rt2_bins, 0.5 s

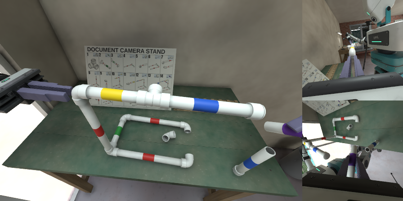R 235 -365 308, -3 65 -76, -41 -71 -58, 26. L 410 156 342, -32 -95 0, -95 32 0, 12. Base. Head -10 44. Camera 151 -14 536, 71 -12 -69, -17 -98 0

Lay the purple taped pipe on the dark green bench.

0 128 132 136 113 80 182 255 128 128 128 128 128 128 231 128 128 128 128 128
